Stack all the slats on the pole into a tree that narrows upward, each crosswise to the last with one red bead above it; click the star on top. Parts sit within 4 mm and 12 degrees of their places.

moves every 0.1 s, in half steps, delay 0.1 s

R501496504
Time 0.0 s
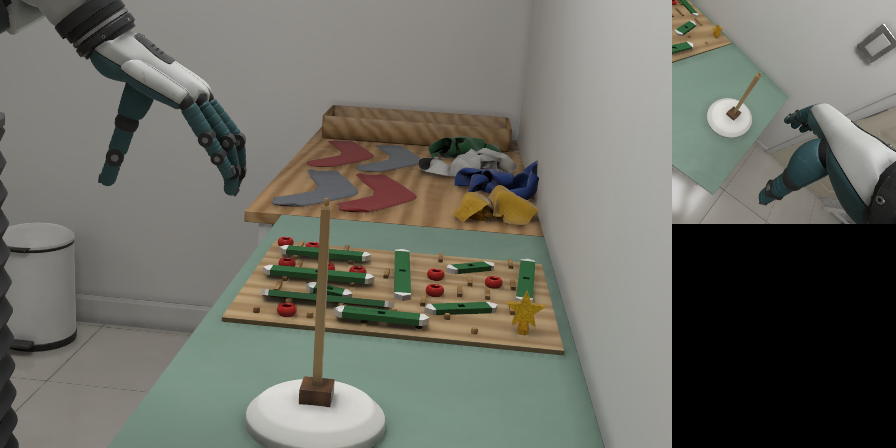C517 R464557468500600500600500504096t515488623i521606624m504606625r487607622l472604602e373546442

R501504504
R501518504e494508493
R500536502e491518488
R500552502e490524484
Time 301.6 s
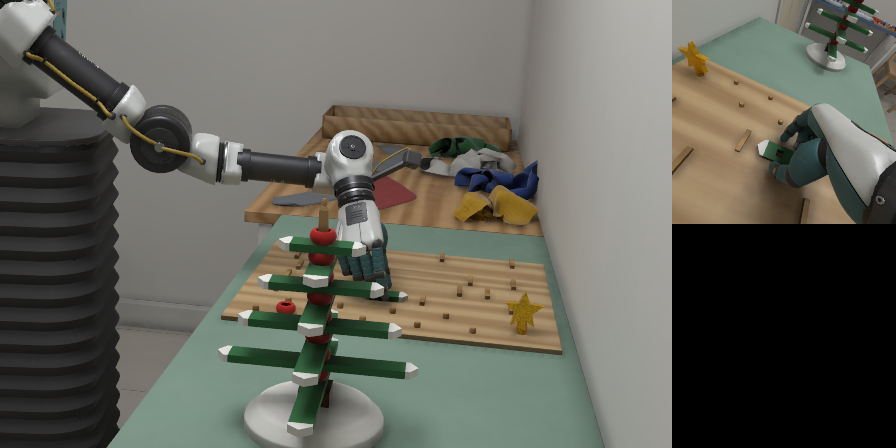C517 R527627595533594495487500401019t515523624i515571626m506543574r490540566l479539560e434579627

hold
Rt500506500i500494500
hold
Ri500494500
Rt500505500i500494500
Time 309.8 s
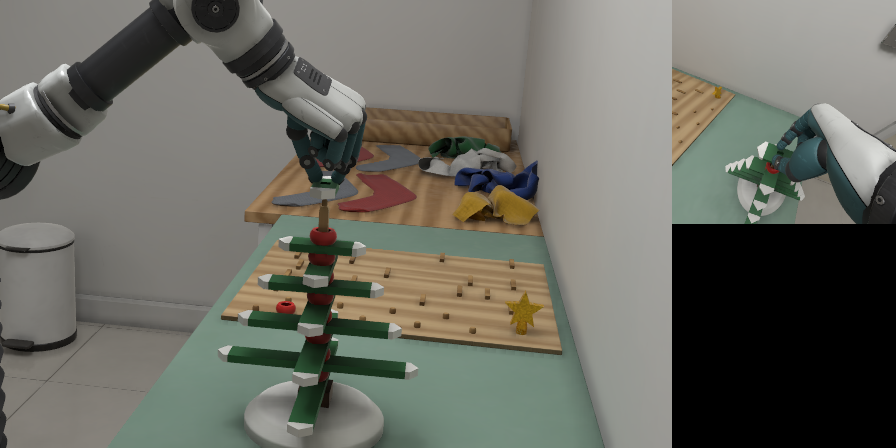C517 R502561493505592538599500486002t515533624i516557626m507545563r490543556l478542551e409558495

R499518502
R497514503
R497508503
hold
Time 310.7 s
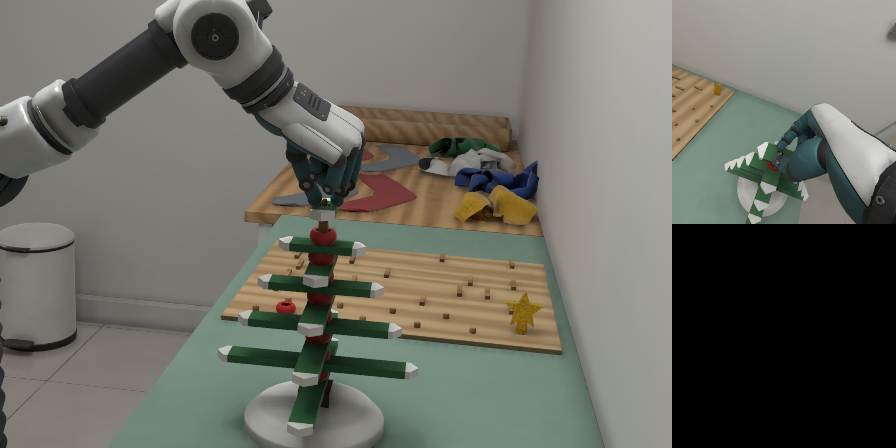C517 R502566493505592538599500486002t515533624i516557626m507545563r490543556l478542551e406560494

R498516500
R499508502
hold
hold
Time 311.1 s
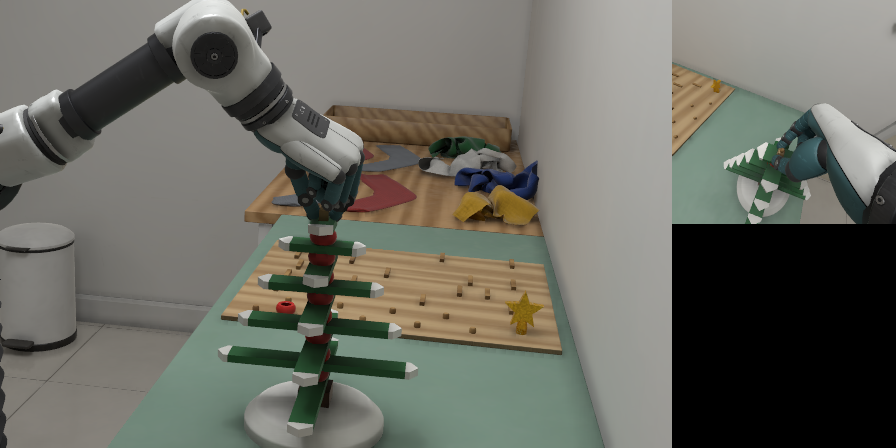C517 R502570493505592539599500486003t515533624i516556625m507545563r490543556l478542551e405562493

hold
Rt501506498i501496498m500500501r500500501l501499501
Rt500499499i499504499m500501503r500498504
Rt500491500i499514500m500500505r500498508l501497505
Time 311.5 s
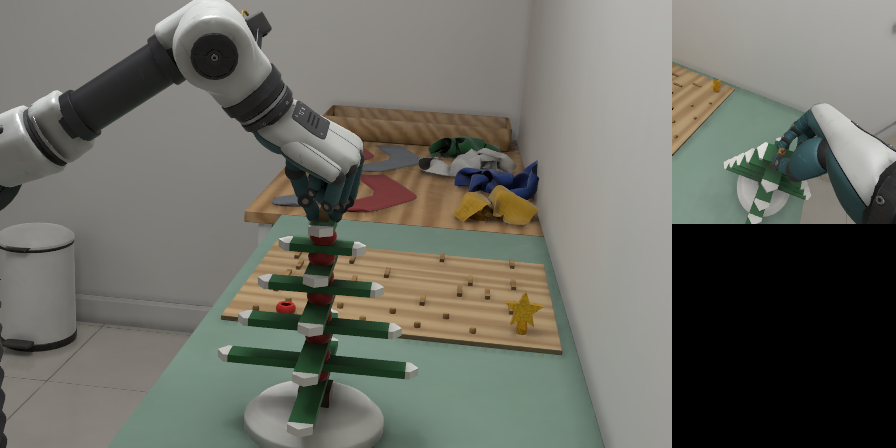C517 R502570493505592538599500486003t515533624i516556625m507545564r490543556l478542551e405562494

Rt500488500i499516500m499499508r500499505l500498504
Rt500489501i499513501r500500503l500499503
R496496501t500494500m500499504r500500502l500500502
Rt500498500m500500502
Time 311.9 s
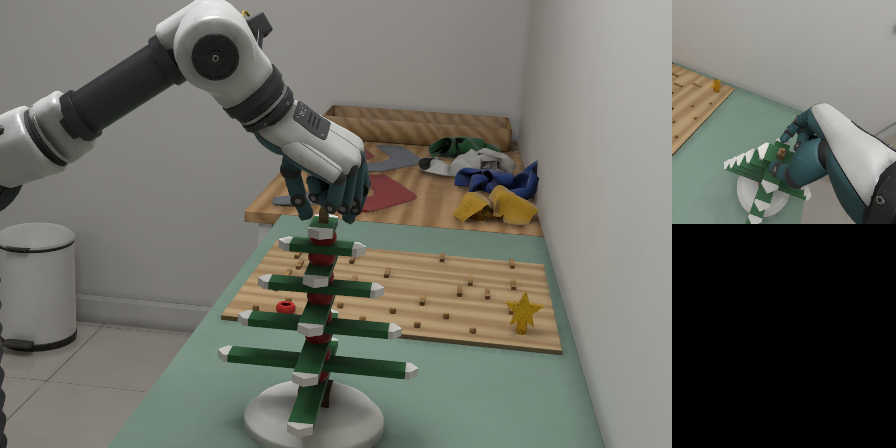C517 R502571493505592539599500486020t515522624i515571625m506544572r490541563l478539556e405562494

Rm500500502r500500502l501500502
hold
Rr500499501l500500502
Rr500499501l500500502
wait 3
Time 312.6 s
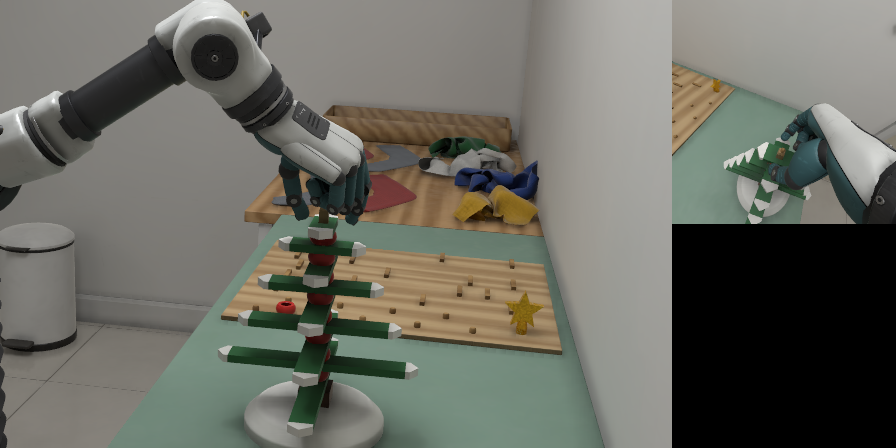C517 R502571493505592539599500486023t515520624i515574626m506544574r490540566l478539560e405562493

R496488499
R497476495
R494464481
R491456463
R490454457
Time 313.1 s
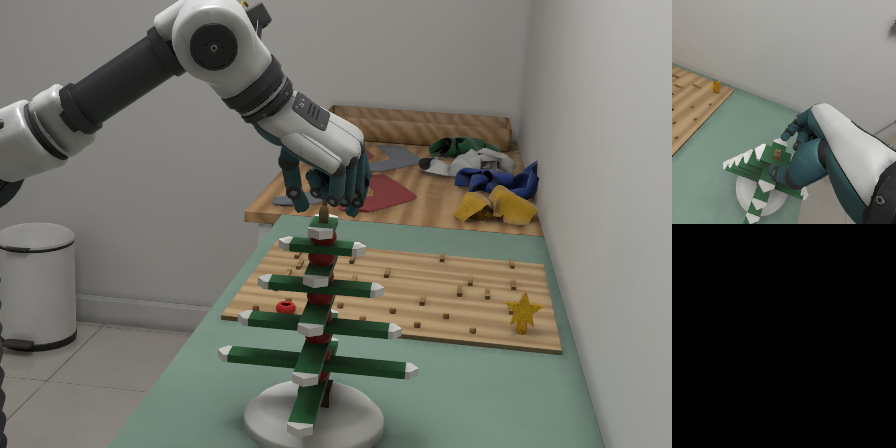C517 R502567491505592539599500486023t515520624i515574626m506544574r490540566l478539560e406560493

R489460470
R490472500500498500500
R490482535498496500500
R490490570498494500500
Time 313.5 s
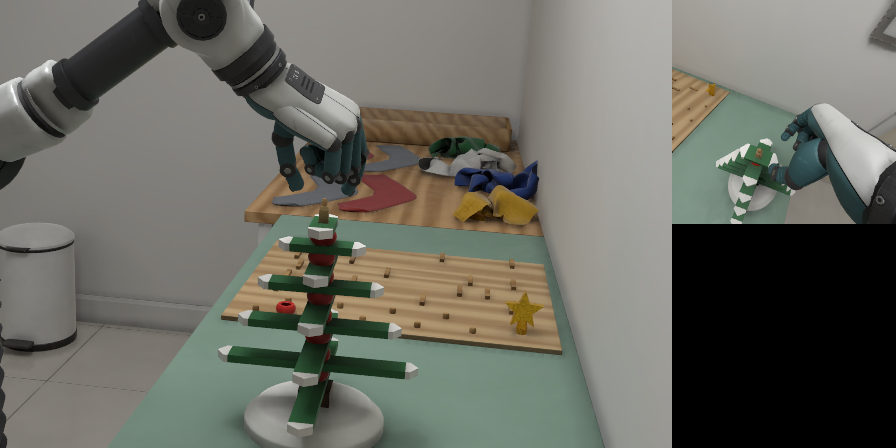C517 R500560485505592539599500487023t515520624i515574626m506544574r490540566l478539560e407555491

R485496594498492500500
R484500608500490500500
R484506610500490500500
R486514610500488500500
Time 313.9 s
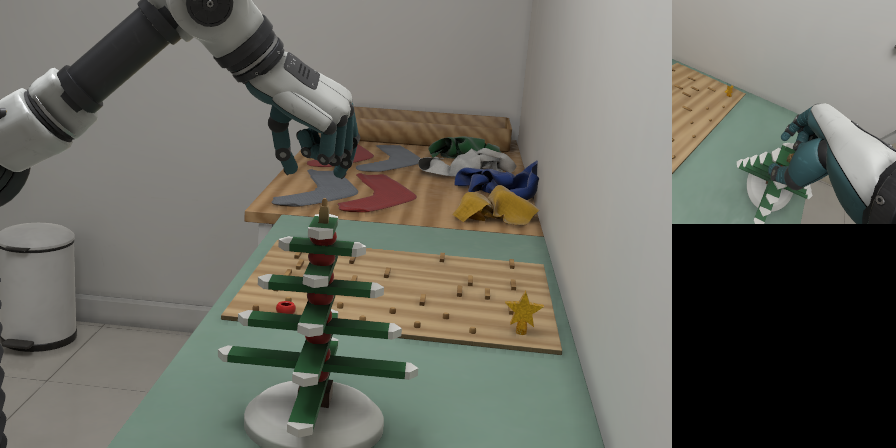C517 R498560502503593538600500492023t515520624i515574626m506544574r490540566l478539560e407561495

R486524608500488500500
R487534604500486500500
R486546600498486500500
R487554593498484500500
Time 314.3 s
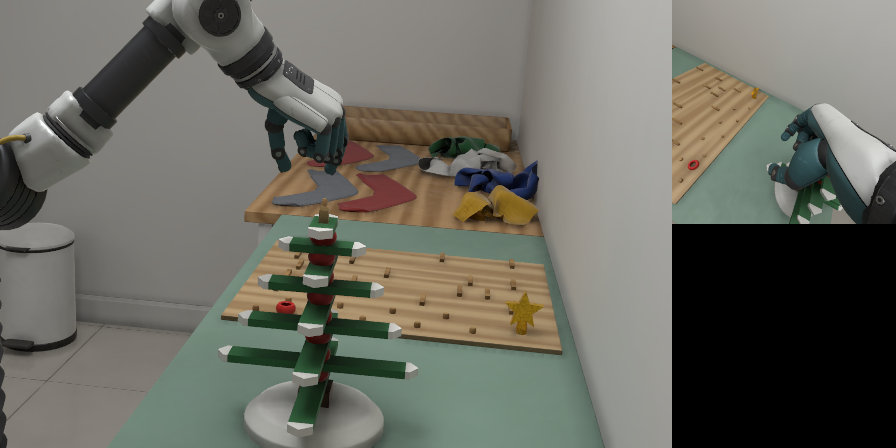C517 R496565523500593538600500500023t515520624i515574626m506544574r490540566l478539560e408570505

R488562589498484500500
R490568582500482498500
R491576576500482498500
R490580572498482500500
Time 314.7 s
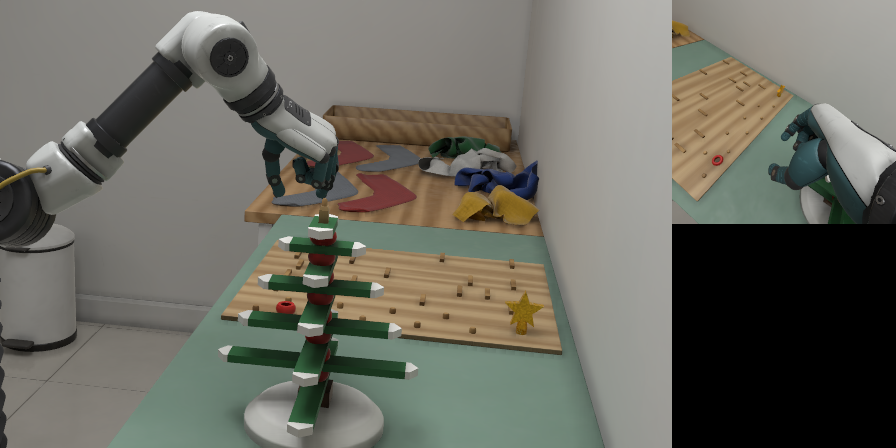C517 R494578542496593536599500512023t515520624i515574626m506544574r490540566l478539560e407580518

R490582572498484500500
R490580572498484499500
R490582572498482499500
R491578568500484498500
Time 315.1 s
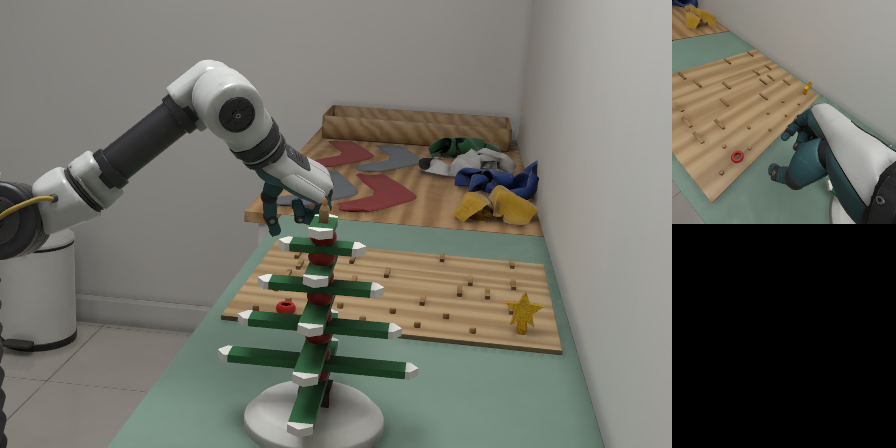C517 R492595556491594534597500524023t515520624i515574626m506544574r490540566l478539560e402588531

R491574566500484500500
R492560553498488499500
R494540538498490499500
R497522521
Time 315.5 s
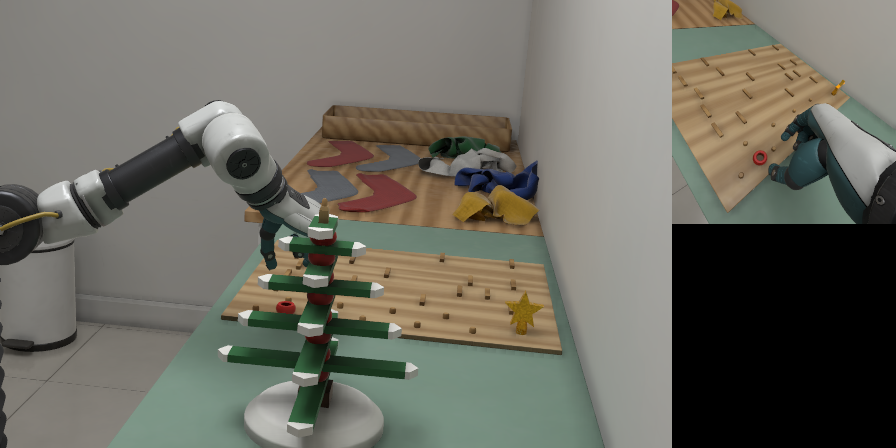C517 R490609568488594533594500534023t515520624i515574626m506544574r490540566l478539560e399592542

hold
hold
hold
hold
hold
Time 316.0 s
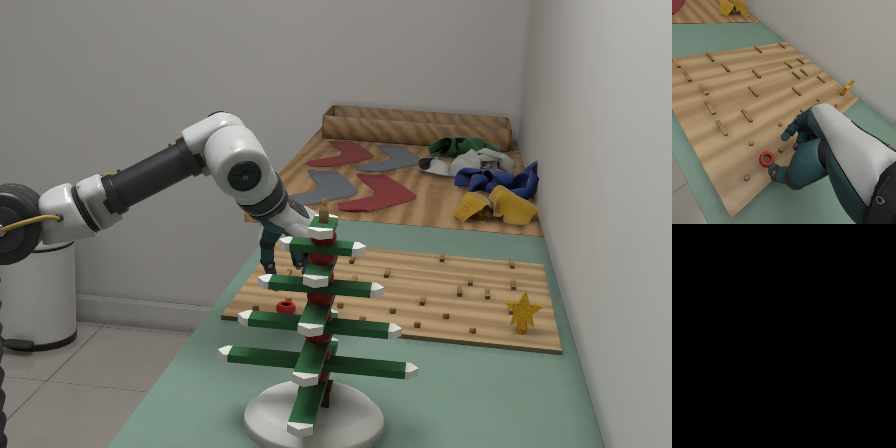C517 R490614571488594532593500536023t515520624i515574626m506544574r490540566l478539560e398593544

R497506505
R496518509
R493536516
R493546516502500500500
R495546513
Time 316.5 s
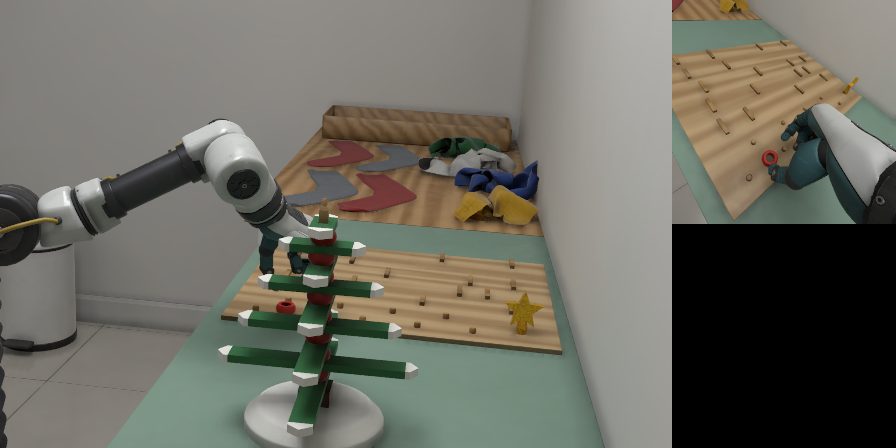C517 R490618573488594532593500536023t515520624i515574626m506544574r490540566l478539560e397594545

R497538507
R499526502
R498518500
hold
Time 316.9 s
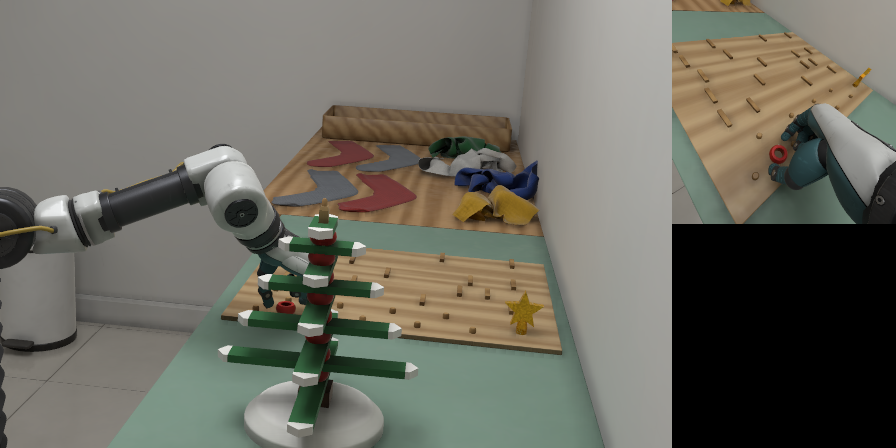C517 R489627574488594532593500536023t515520624i515574626m506544574r490540566l478539560e395595546

R498500500
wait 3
Rt500505500i500494500
hold
Rt500505500i500493500
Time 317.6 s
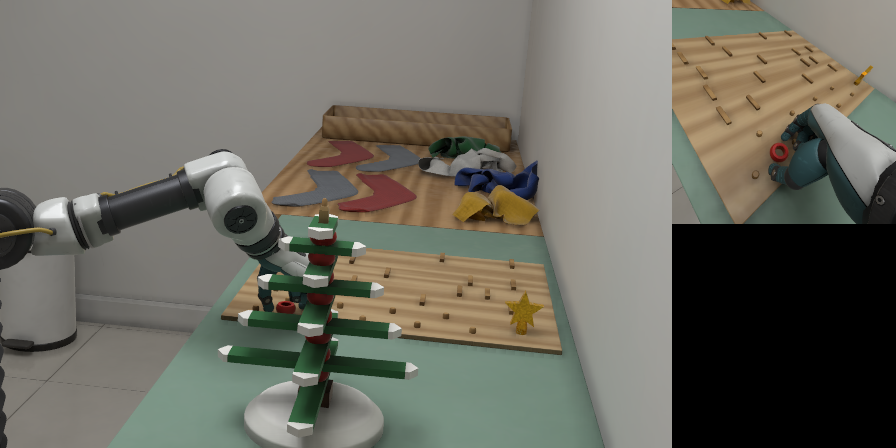C517 R489628574488594532593500536022t515521624i515573626m506544574r490540566l478539560e394595546

Rt500504500i500493500
Rt500504500i500493500
Rt500502500i500496499
Rt501509498i502490497m500500498r500501498l500500498
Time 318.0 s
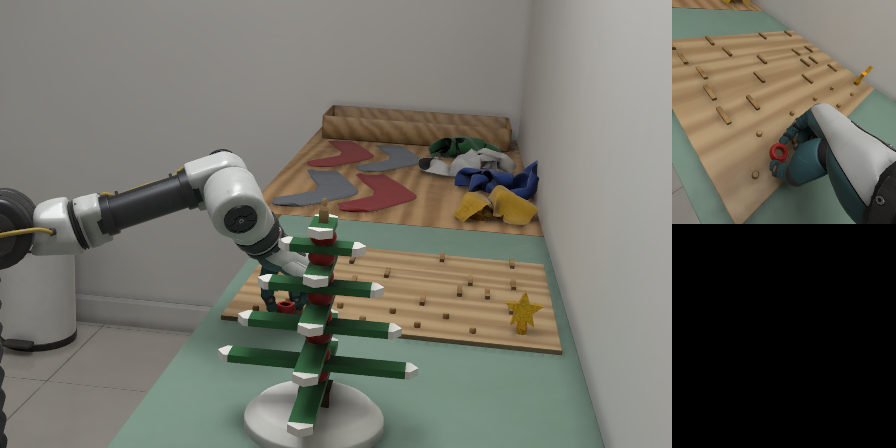C517 R489628574488594532593500536014t515525625i515566626m506544574r490540566l478539560e394595546

Rt501516496i502485495m500500497r500500497l501500497
Rt501518494i502483494m500500497r500500497
Rt501519494i502482494m500500497r500500497l501501497
Ri503482494m500500497r500500497
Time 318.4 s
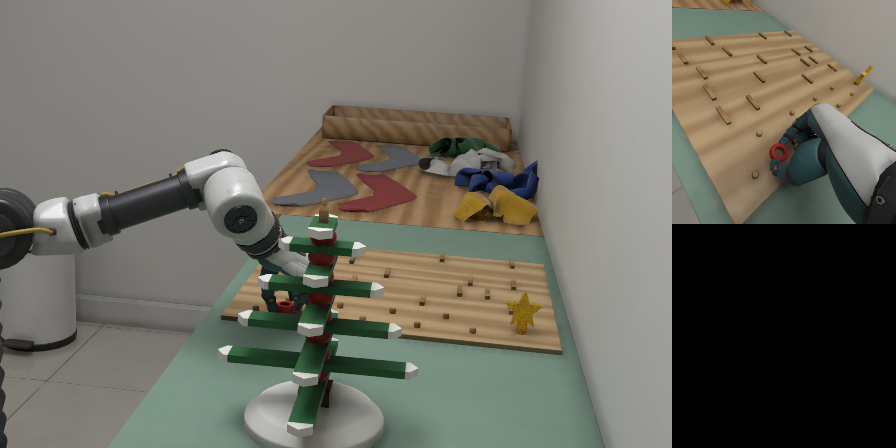C517 R489628574488594532593500536013t515526624i515564626m506544572r490540564l479539558e395595546

Rt501518495m500500497r500500497l501500498
Rm500500497r500500497l500500498
hold
R499490502m500500497r500501497l500500498
R499480502
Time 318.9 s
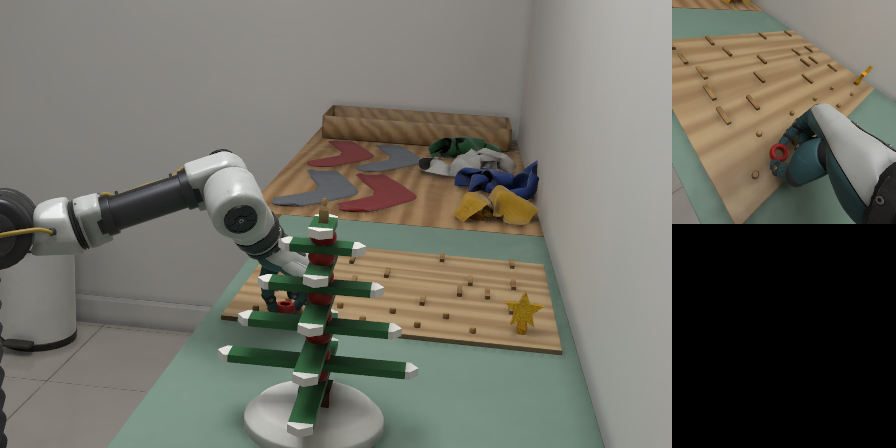C517 R489628574488594532593500536013t515526624i515564625m506544567r490540559l479540554e394595546

R498458500m500500497l500501498
R497434497500502500500
R498416484500508500500m500501498r500501499
R501410469500516500500
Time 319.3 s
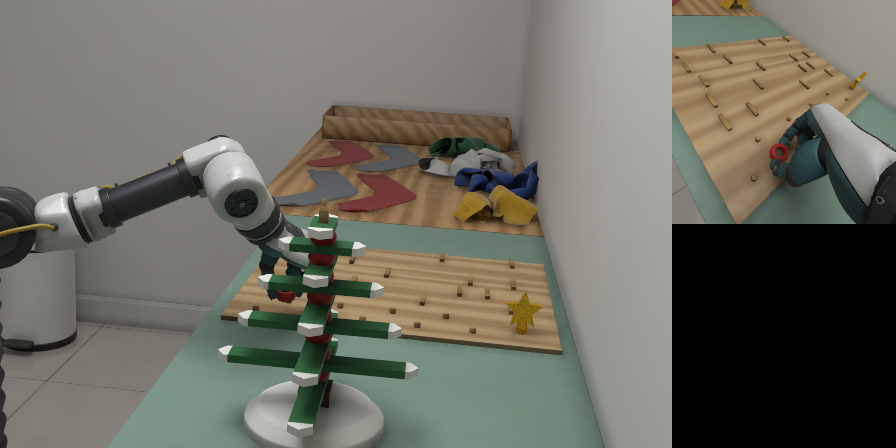C517 R489623574488594533593500536013t515526624i515564625m506544565r490541557l478540552e396595546

R502410454498524500500
R503406442498530500500r499501499l500501499
R502408438500532502500
R504406436500532500500
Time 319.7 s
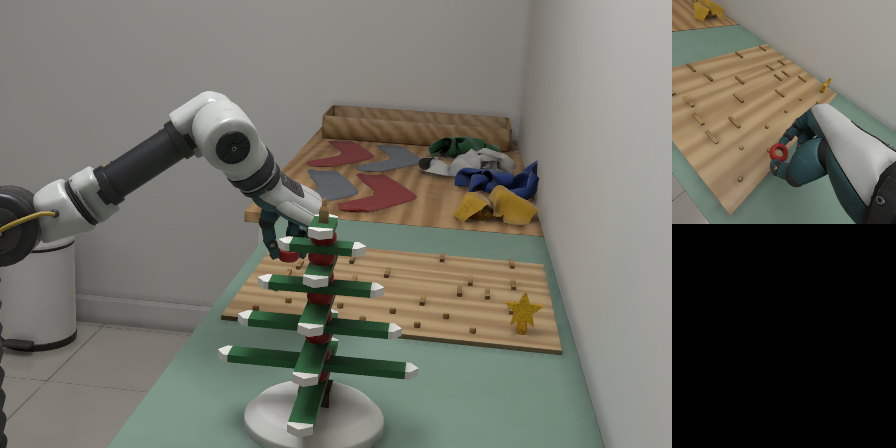C517 R490603565493594533598500521013t515526624i515564625m506545563r490542556l478541551e398593541

R504406436500532500500
R504404437500532500500
R504404436500532500500
R504408436498532500500
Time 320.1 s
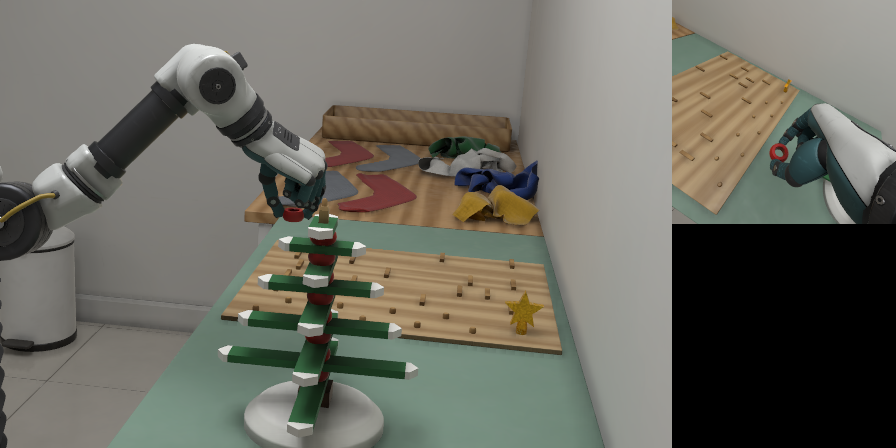C517 R492584552501594535600500498013t515526624i515564625m506545563r490542556l478542551e403588533

R504410429498532500500
R503418425500532500500
R505428417500530500500
R505436408500530500500
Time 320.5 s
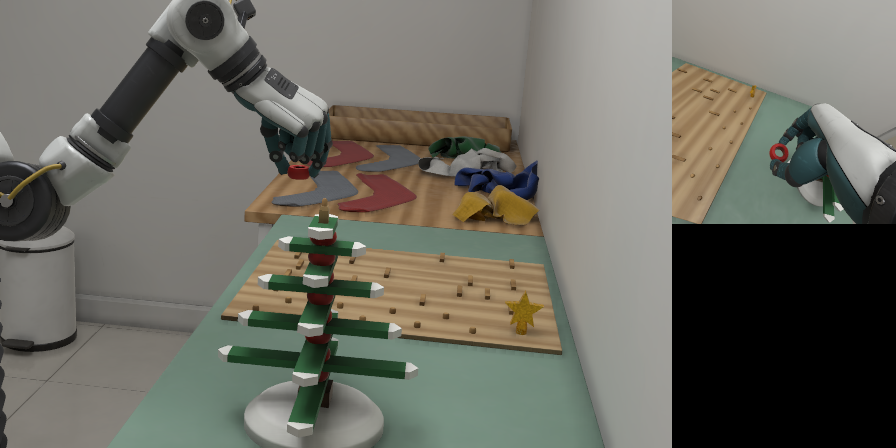C517 R493569539508594533598500478013t515526624i515564625m506545563r490542556l478542551e410580525

R506450402498528500500
R507462398498526500500
R508474393498524500500
R508482393500522500500
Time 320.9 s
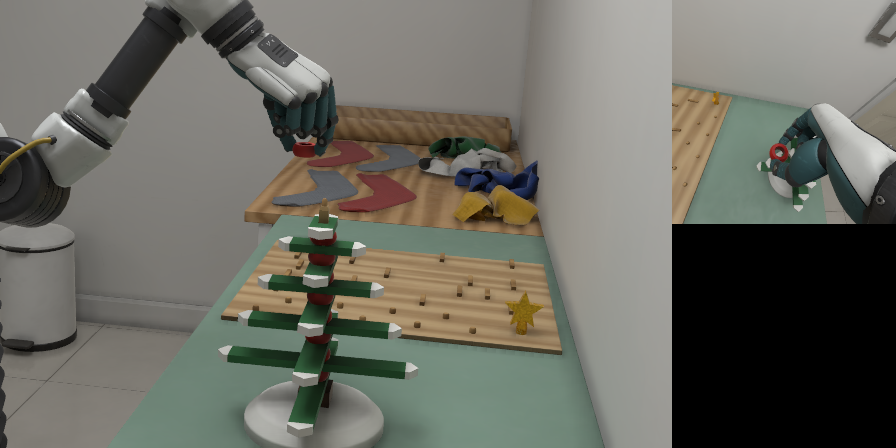C517 R495557517515594531590500456013t515526624i515564625m506545563r490542556l478542551e412571513

R507490396500518500500
R506494402500516498500
R506496419498514499500
R503496444498510500500
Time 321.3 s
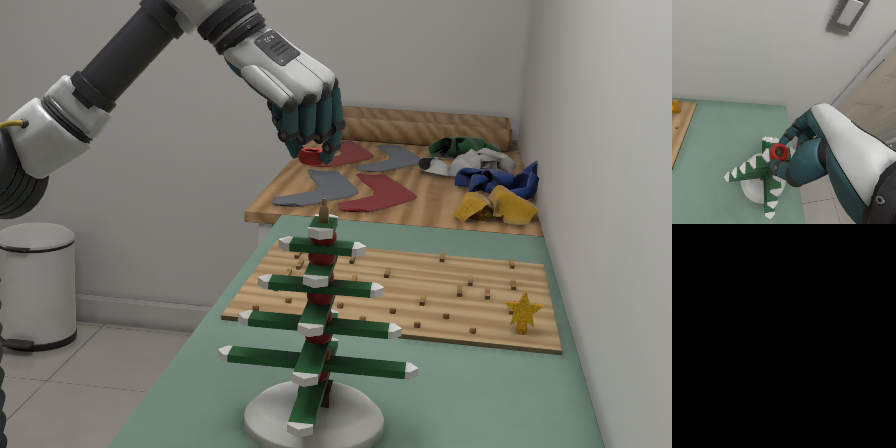C517 R497555497518594529584501446013t515526624i515564625m506545563r490542556l478542551e409564500

R501496471500506500500
hold
hold
R497494503
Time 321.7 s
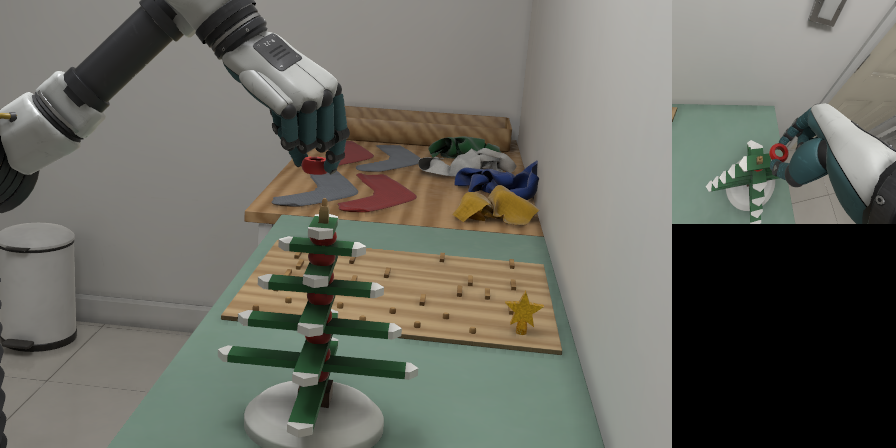C517 R499555487520594528580501440013t515526624i515564625m506545563r490542556l478542551e408562497

hold
R499496502
R503502512
R507508523500500498500
R511518528
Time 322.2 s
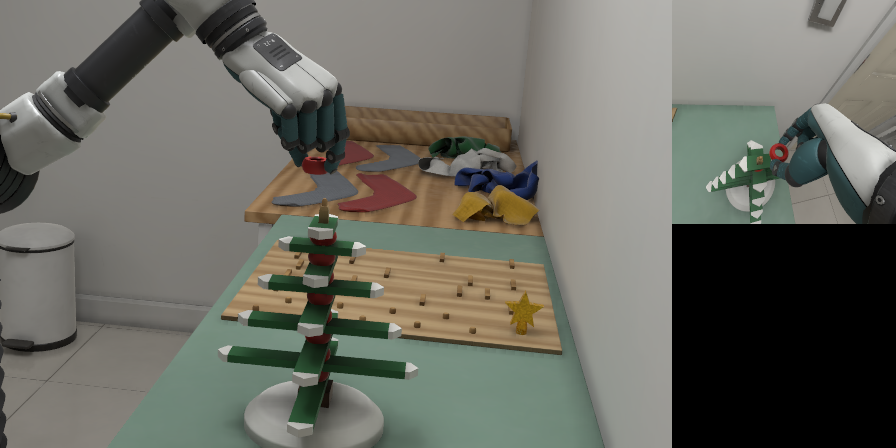C517 R499555487520594528580501440013t515526624i515564625m506545563r490542556l478542551e408562497

R510526526
R504528516
R500526508
R497522503
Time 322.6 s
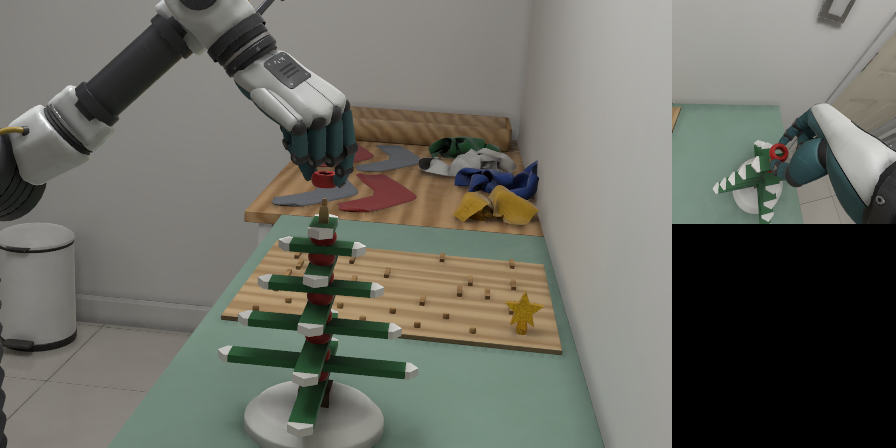C517 R501561492520594527580500440013t515526624i515564625m506545563r490542556l478542551e408566501

R496520501
R498518500
R498518500
R499518502
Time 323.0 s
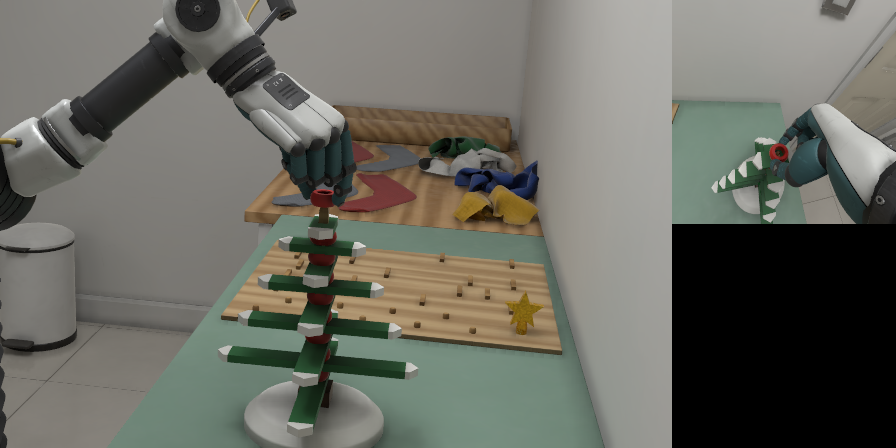C517 R501565492521594527580500440013t515526624i515564625m506545563r490542556l478542551e406568500

R497516503
hold
hold
hold
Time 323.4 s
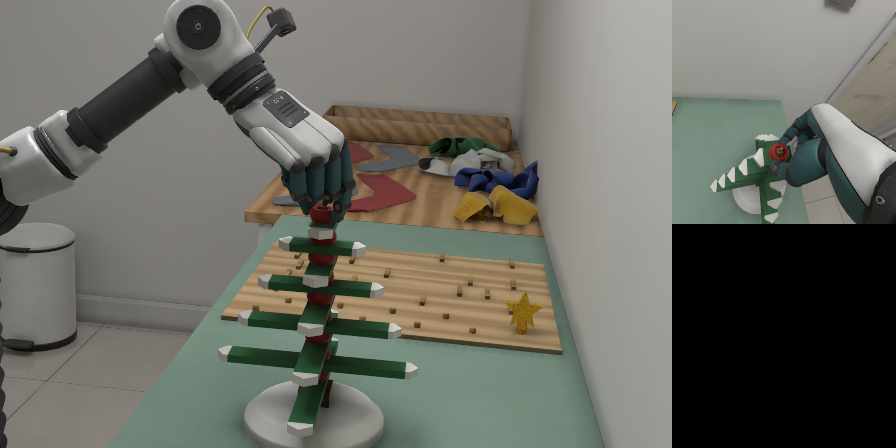C517 R501570492521594527580500440013t515526624i515564625m506545563r490542556l478542551e404570500

R498496500
hold
Rt500509498i501491498
Rt500501500i500499500
Rt500498500i500502500
Rt500496500i500504500
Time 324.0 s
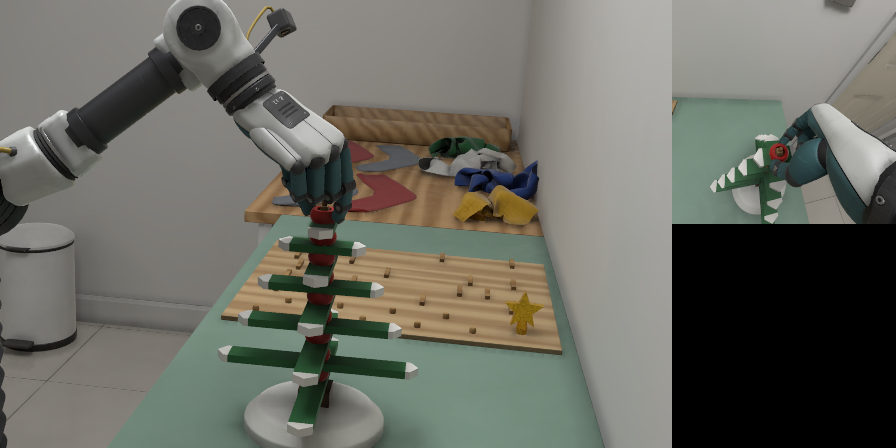C517 R501569492521594527580500440014t515526624i515565626m506545563r490542556l478542551e404570500

Rt500493500i500508500m500500502r500499502l500499501
Rm500498506r500498506l501497503
Rt500498500m500498507r500500505l500499504
Rm500499507r500499503l501499503
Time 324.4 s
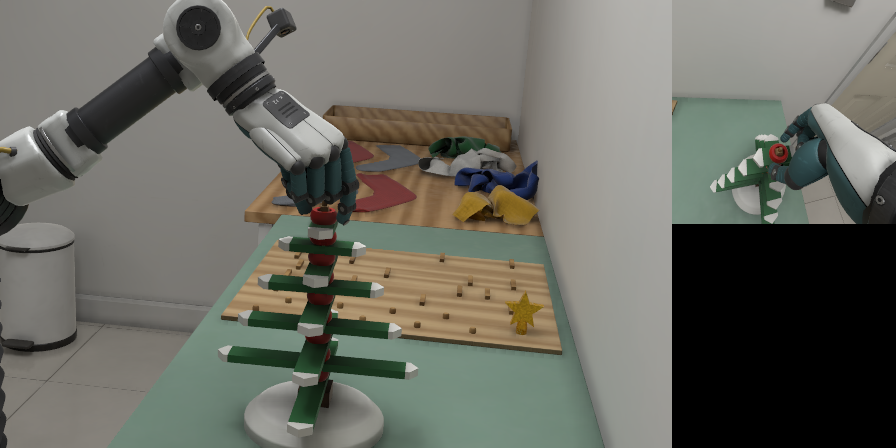C517 R501569492521594527580500440024t515520624i515572626m506545566r490541558l478540552e404570500

Ri500500499m500500505r500500502l501500505
Rm500500502r500500502
Rm500500502r500500502l500500504
Rr500500502l500500502
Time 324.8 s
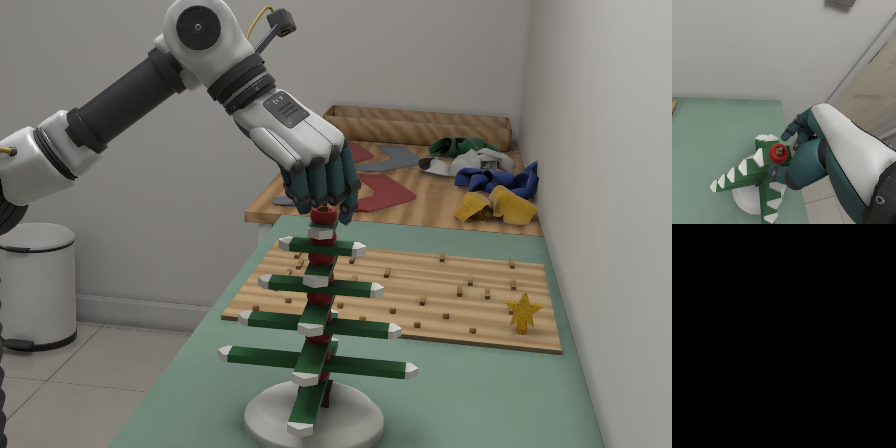C517 R501569492521594527580500440023t515520624i515573625m506543573r490541562l479539557e404570500

Rr500500502
Rr500500502
R496488501
R493476496
R484460483
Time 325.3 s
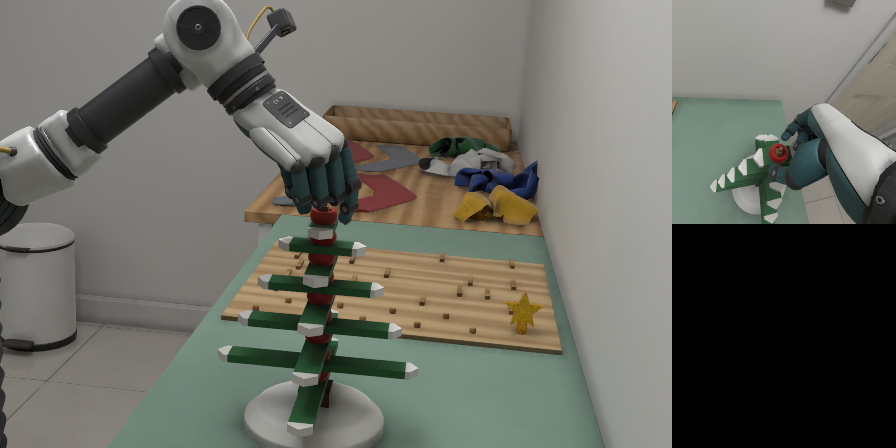C517 R501569492521594527580500440023t515520624i515574625m506543574r490541565l478539559e404570500

R470450466
R464450459
R469460464
R481474480
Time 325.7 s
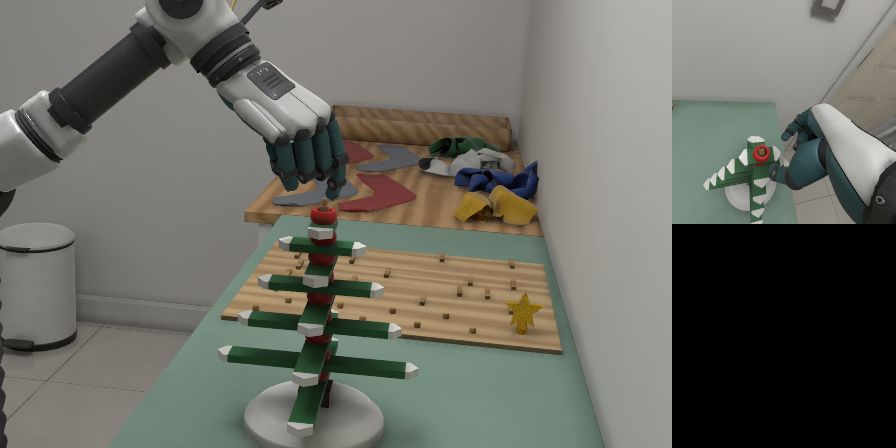C517 R497561486521594527580500440023t515520624i515574625m506543574r490541565l478539559e402564492

hold
hold
R499496502
hold
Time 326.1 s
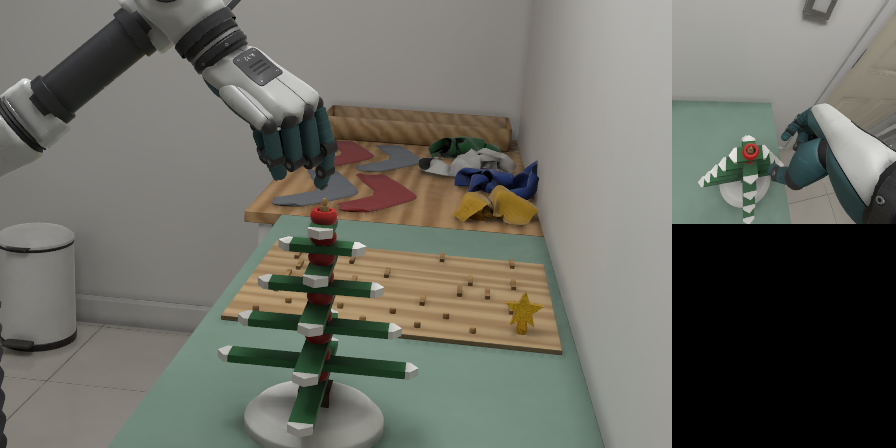C517 R495558483521594527580500440023t515520624i515574625m506543574r490541565l478539559e400562489

hold
hold
Rt500499500i500501501m500500501
Rt500493501i501509502m499501511
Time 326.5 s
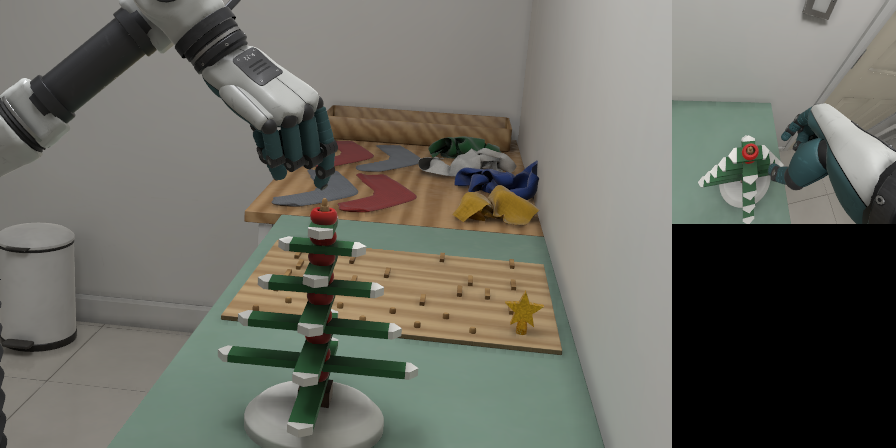C517 R495558483521594527580500440023t515520624i515574625m506543574r490541565l478539559e400562488

Rt500481502i504519502m498512533
Rt500473500i507526499m497542547
Rt500476497i504520497m500554538
Ri505513497m502549517
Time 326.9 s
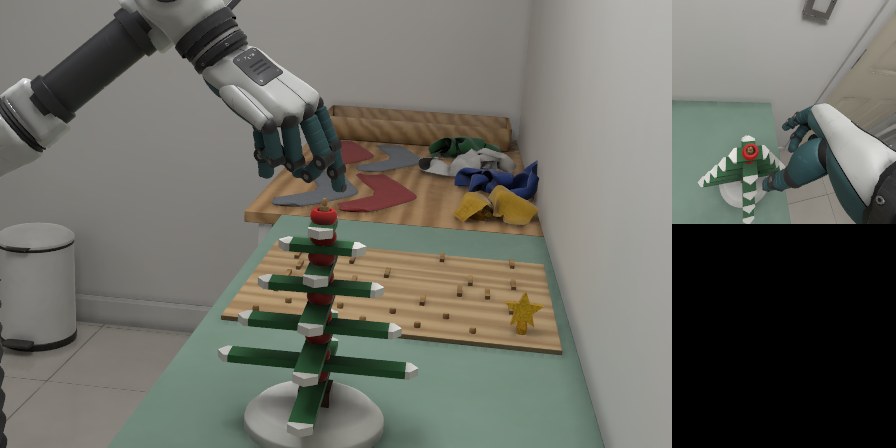C517 R495558483521594527580500440070t515497626i520597626m504567618r490541565l478539559e400562488

Rm503527502
hold
Rm500504499
hold
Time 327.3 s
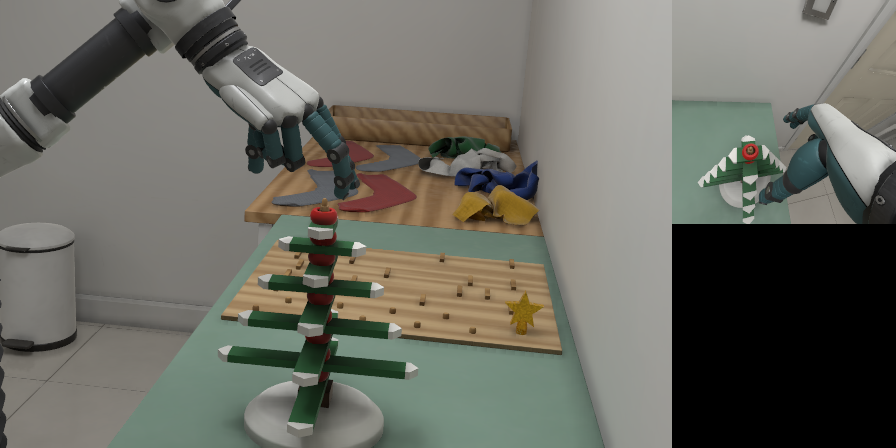C517 R495558483521594527580500440096t515488623i524606624m506606625r490541565l478539559e400562488

hold
R497494503500506500500t500510501i500492501m500493500
R497492503500514500500t500517501i500484501m500487500
R497490507500524500500t500516501i500486501m500487500
R500490508500532500500t500514500i500488500m500487500
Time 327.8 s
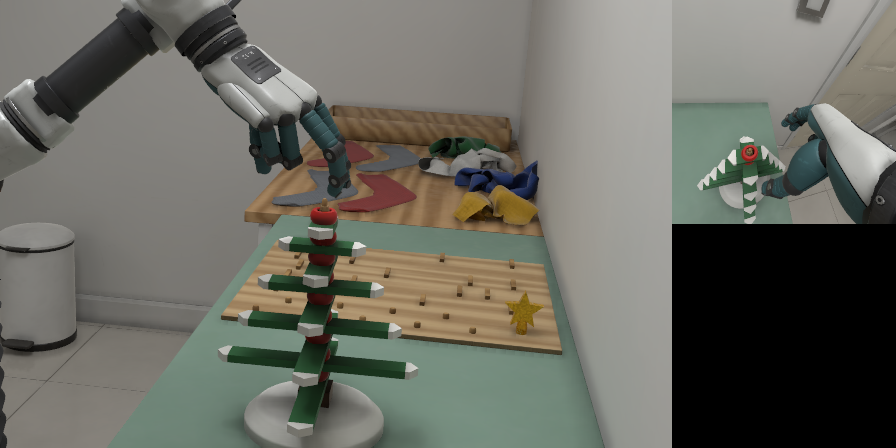C517 R494558483522594526576500435079t515501624i523594625m506597625r490541565l478539559e401563490

R500488508498538500500t500514500i500488500m500488500
R500488508498540500500t500513500i500489500m500488500
R498488509500538500500t500512500i500488500m500488500
R497488507500538500500t500510500i500488500m500488500
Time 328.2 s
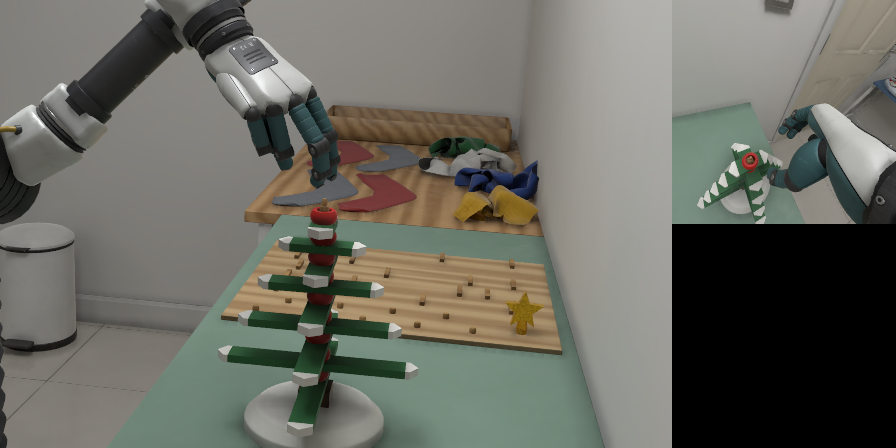C517 R495556484528594519557500418049t515517624i523580625m506581625r490541565l478539559e407566500

R497486507500538500500i500495500m500489500
R500488508498536500500t500501500i500495500m500495500
R499490506498528500500i500499500m500499500
R497492507500520500500t500503499i500496499m500499499
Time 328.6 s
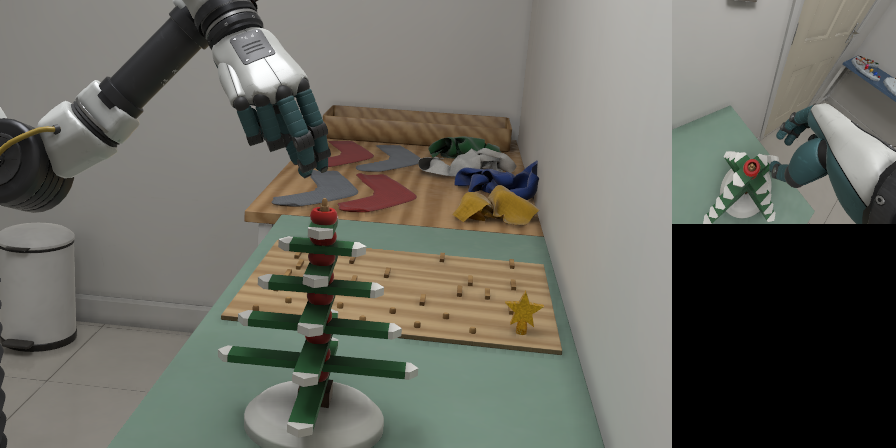C517 R496554485532594511534500406032t515524624i523571626m506570625r490541565l478539559e414566510

R497494503500510500500t500502500i500498500m500498500
Rt501505499i500497499
Rt501510498i500494499m500495499r500500497l501500498
Rt500502500i500499500m500499500r500499500l501500500
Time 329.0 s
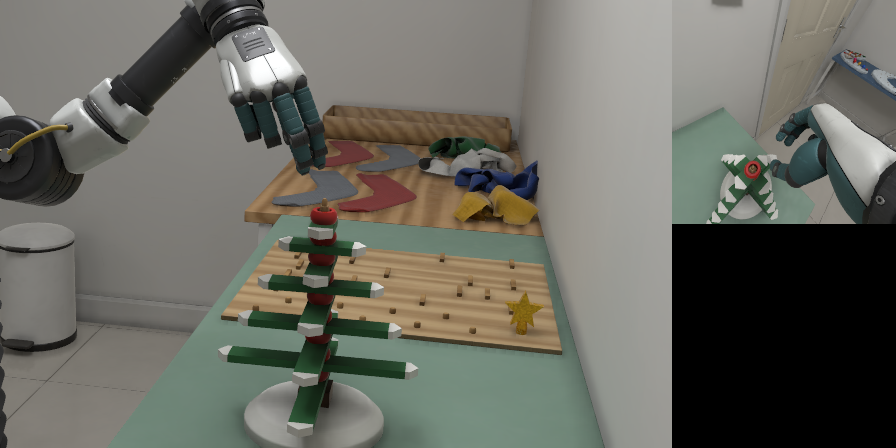C517 R496554485533594509527500404026t515527624i523567625m506568625r490541565l478539559e416565514

Rt500505499i500497500m500497499r500500499l500500499
Rt499494502i500504501m500502501r500500502l500500501 B501500501
B506501503
B513504506
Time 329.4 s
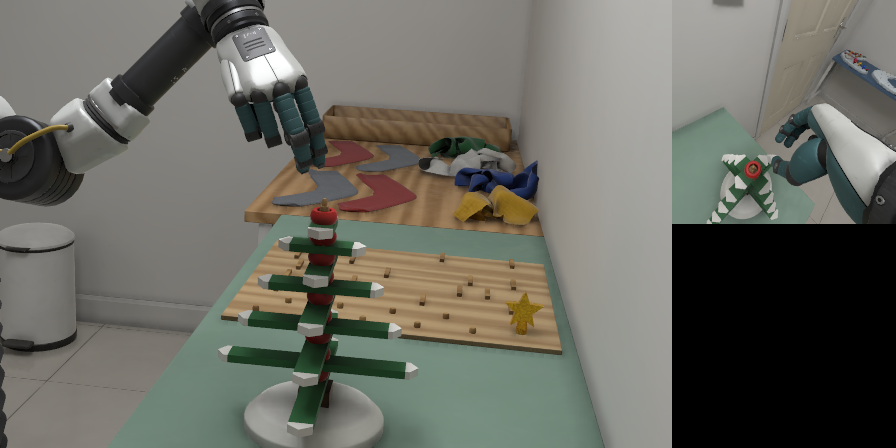C517 R496554485533594509528500404022t515529624i523566625m506567625r490540565l478539559e416565514

Rt500498500 B521507509
R504498507 B528509513
B534511516
B539513518
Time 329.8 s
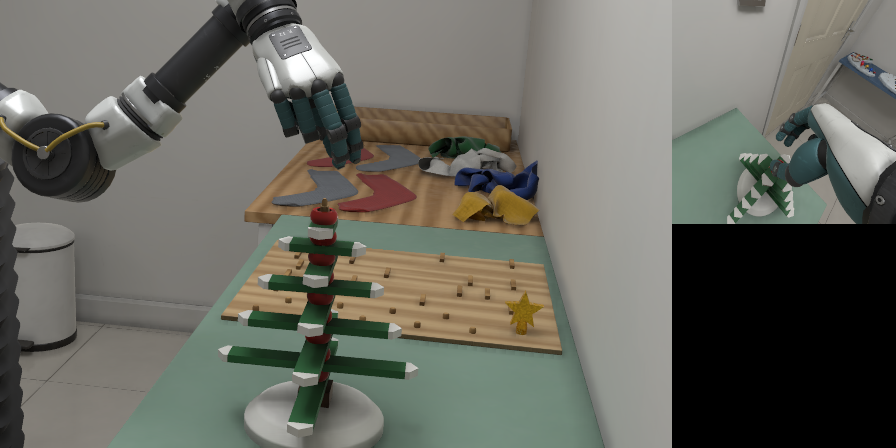C517 R507554495533594510531500405027t515526624i523568625m506568625r490540566l478539559e425565520

B543514520
B546515521
B548516523
B548516523
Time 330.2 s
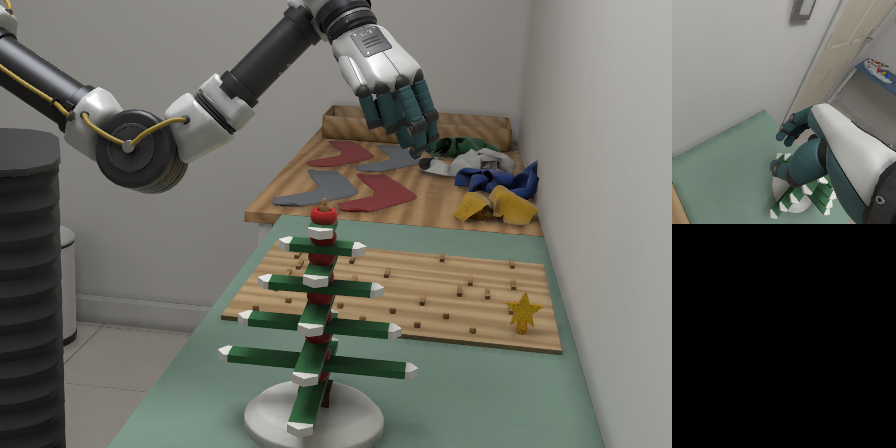C517 R529554515532594512536500407027t515526624i523568625m506568625r490540566l478539559e444565535

B548516523
B548516522
B546515521
B543514520
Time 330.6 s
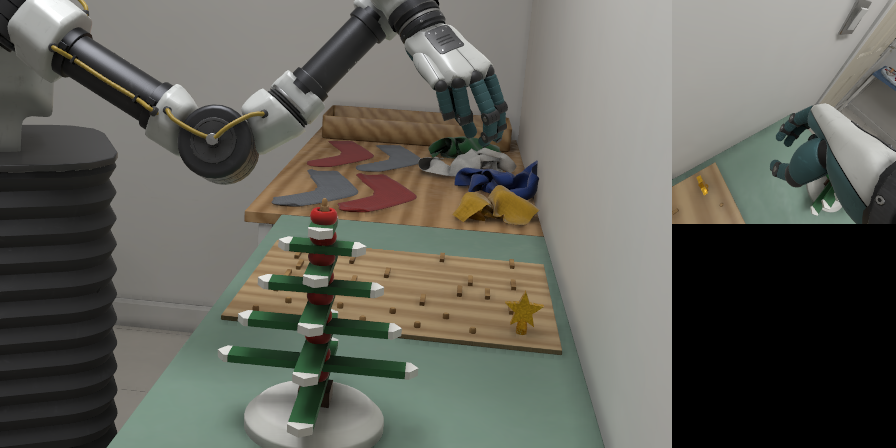C517 R551554539531594514542500409027t515526624i523568625m506568625r490540566l478539559e465565553

B538512518
B532510515
B525508512
B519506509
